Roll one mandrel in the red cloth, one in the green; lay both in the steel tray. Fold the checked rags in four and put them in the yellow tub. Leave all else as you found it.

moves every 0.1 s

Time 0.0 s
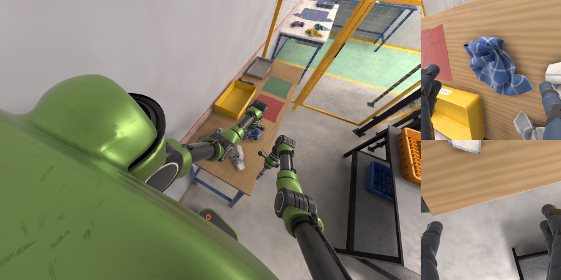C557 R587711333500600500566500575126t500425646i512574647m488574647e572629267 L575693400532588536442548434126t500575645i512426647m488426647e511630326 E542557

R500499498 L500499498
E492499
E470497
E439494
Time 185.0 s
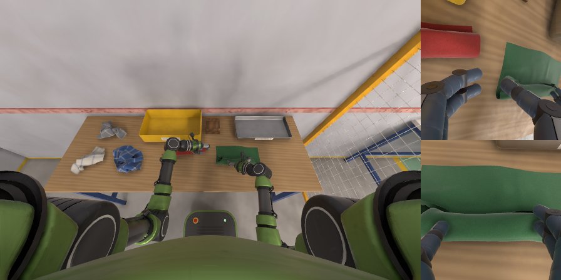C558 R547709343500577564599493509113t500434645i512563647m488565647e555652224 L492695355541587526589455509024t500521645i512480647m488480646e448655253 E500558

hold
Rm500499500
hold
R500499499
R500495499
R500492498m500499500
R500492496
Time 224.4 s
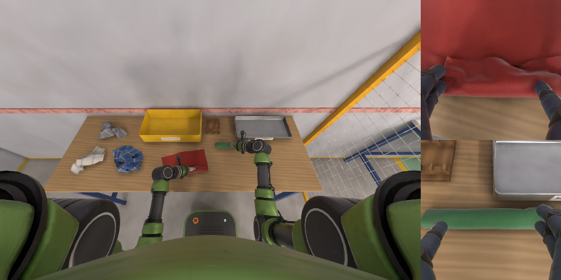C558 R547694369501577564599493508118t500432646i512567647m488567647e558655248 L460708326490593536598503517118t500568646i512433647m488433646e447650217 E500558

L500493499
L500489500
L500489502500499501500t500501500
L500492507500498501500
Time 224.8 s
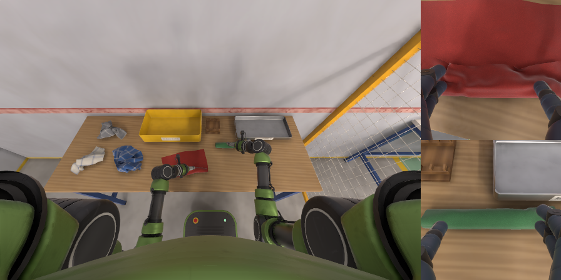C558 R547694368501577564599493508118t500432646i512567647m488567647e558655248 L460705327490593536598504518118t500568646i512433647m488433646e447650217 E500558

L500497509500498502500
L500502507
L500506503
L500508501
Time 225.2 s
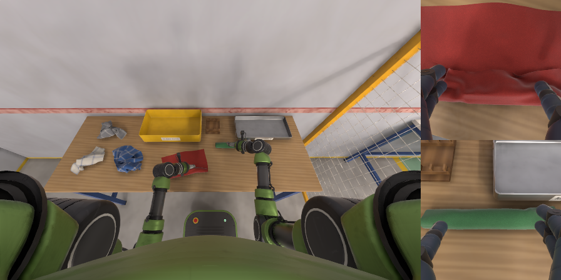C558 R547694368501577564599493508118t500432646i512567647m488567647e558655248 L460706329488593535598506519118t500568646i512433647m488433646e446651219 E500558

L500509498
L500510495
L500508493500501499500
L500504493
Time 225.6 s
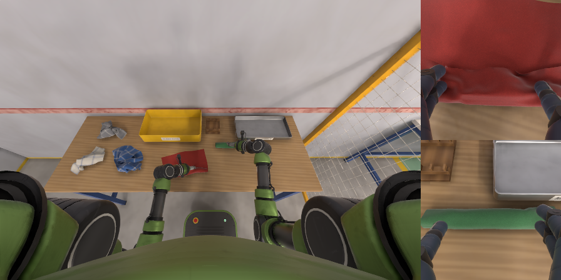C558 R547694368501577564599493508118t500432646i512567647m488567647e558655248 L460709328488593535598505519118t500568646i512433647m488433646e446651219 E500558

L500501493500501499500
L500499492
L500499491500501500500
L500499491t500499499
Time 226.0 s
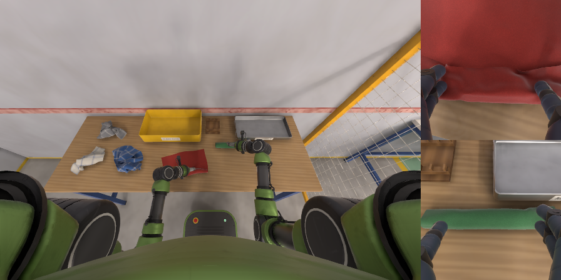C558 R547694368501577564599493508118t500432646i512567647m488567647e558655248 L460709325489593536598505518118t500569646i512433647m488433646e446650217 E500558

L500499491500502499500
L500499492
L501499492
L501500492500501500500
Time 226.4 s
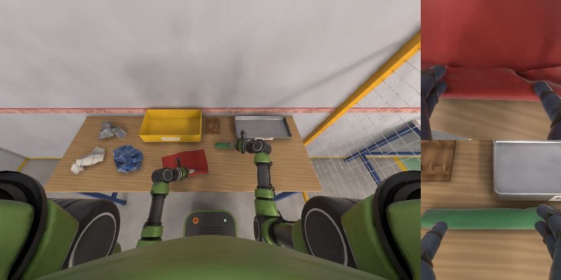C558 R547694368501577564599493508118t500432646i512567647m488567647e558655248 L460709323490593536599504516117t500568645i512433647m488433646e447650214 E500558

L501500493
L500501494500501500500
Lm500499500
Lt500500501
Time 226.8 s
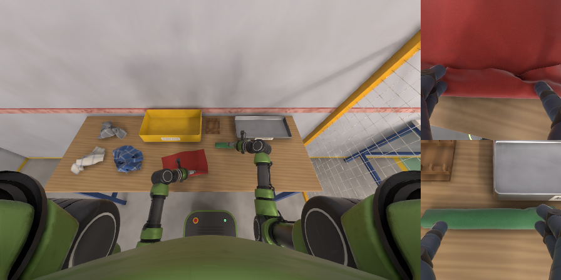C558 R547694369501577564599493508118t500432646i512567647m488567647e558655248 L460708322491593536599504516118t500568645i512433647m488433646e447649213 E500558

Lt500500501
hold
L500501499
L500498499
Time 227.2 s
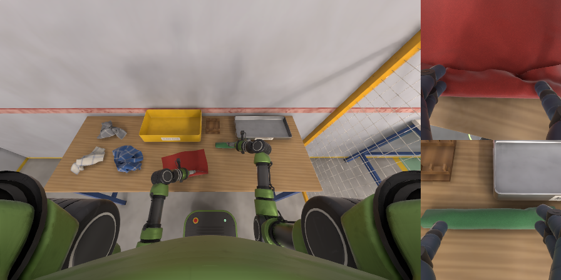C558 R547694369501577564599493508118t500432646i512567647m488567647e558655248 L460708322491593536599503515119t500569646i512433647m488432646e447649213 E500558

L500495499m500501501
L499493497502500501500
L499493493504500501500m500501500
L499496485508500502500
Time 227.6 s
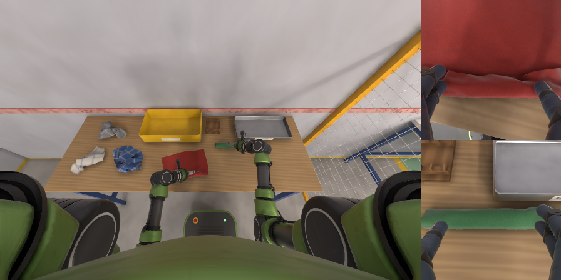C558 R547694368501577564599493508118t500432646i512567647m488567647e558655248 L460706320490592538599504516118t500568646i512433647m488433647e447648211 E500558

L499499479510500502500
L499503480509500502500
L499505486507500502500
L500508493
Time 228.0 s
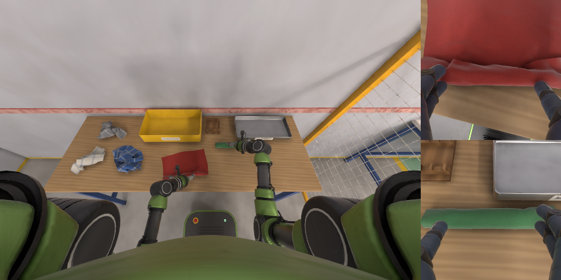C558 R547694369501577564599493508118t500432646i512567647m488567647e558655248 L460707315488587547599505516118t500568646i512433647m488433647e445644202 E500558

L500509498
L500509503501500500500
L500507506
L500504507
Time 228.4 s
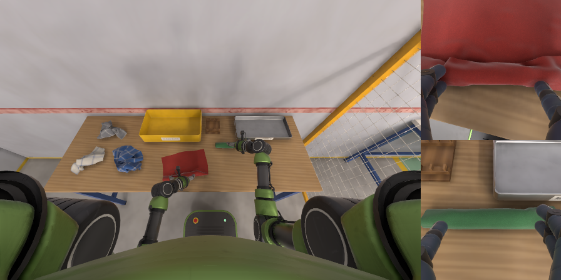C558 R547694369501577564599493508118t500432646i512567647m488567647e558655248 L460710316488587548599505516118t500568646i512433647m488432646e445644201 E500558

L499500507
L499499507
L498498508
L499498508500501500500
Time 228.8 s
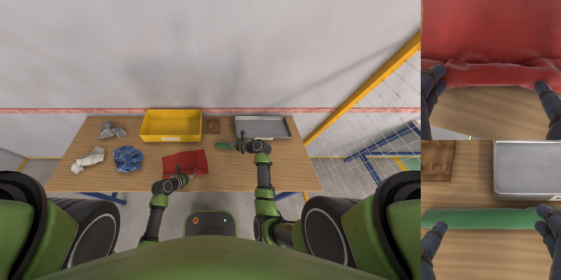C558 R547694369501577564599493508118t500432646i512567647m488567647e558655248 L459710319488587548599505516118t500568646i512433647m488432646e445645204 E500558

L499499508
L499498508
L499498508
L499498508
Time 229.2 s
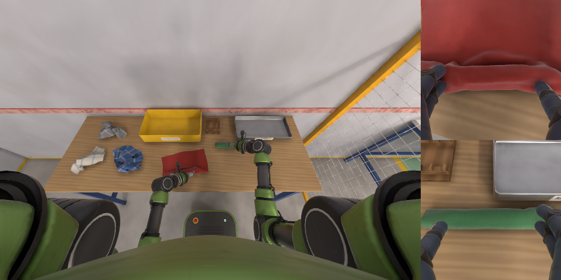C558 R547694369501577564599493508118t500432646i512567647m488567647e558655248 L459709322488587548599505515118t500568646i512433647m488433646e446646206 E500558

L499498508
L499498508
L498499509500501500500
L498500509
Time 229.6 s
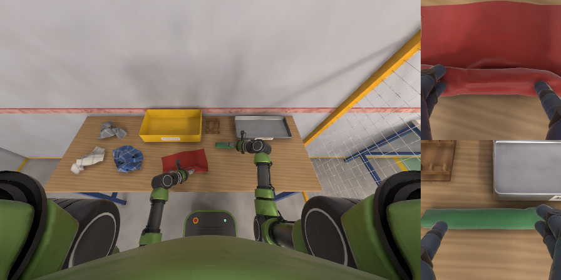C558 R547694369501577564599493508118t500432646i512567647m488567647e558655248 L459709324488587548599505515118t500568646i512433647m488432646e447647209 E500558

L499501508
L499501505
Lm500502501
hold
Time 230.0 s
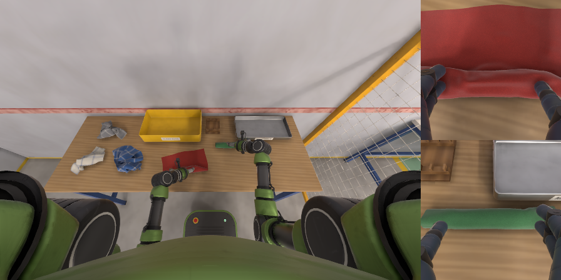C558 R547694369501577564599493508118t500432646i512567647m488567647e558655248 L458708327488587548599505514119t500568646i512433647m488432646e447648212 E500558

Lt500500499
Lm500502501
Lm500503501
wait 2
Lt500500501
hold
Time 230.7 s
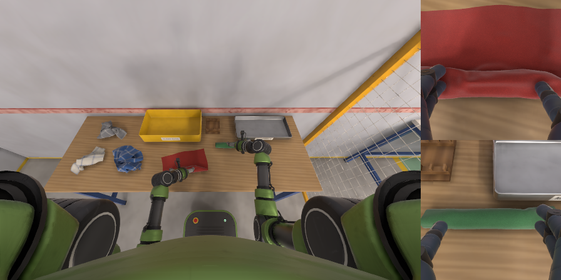C558 R547694369501577564599493508118t500432646i512567647m488567647e558655248 L458708327488587548599506514119t500569645i512433647m488432646e447648212 E500558

L500498499t500499501m500503501
L500495499m500504501
L500493497501500500500m500503501
L500493493503500500500m500499500
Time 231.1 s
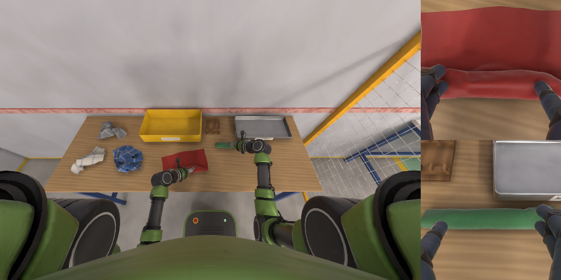C558 R547694368501577564599493508118t500432646i512567647m488567647e558655248 L458707326488587548599505514117t500568646i512433647m488435647e447648211 E500558

L501496485506499501500
L501499479508499501500m500498499
L501503479507499502500
L500506486505500501500
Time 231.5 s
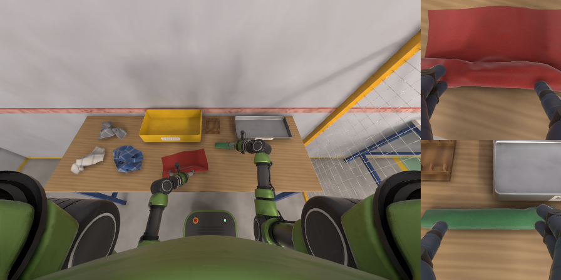C558 R547694368501577564599493508118t500432646i512567647m488567647e558655248 L458707321487583554599505516117t500568646i512433647m488434647e446645203 E500558

L500509493503500501500
L499511497
L500510501
L500507505
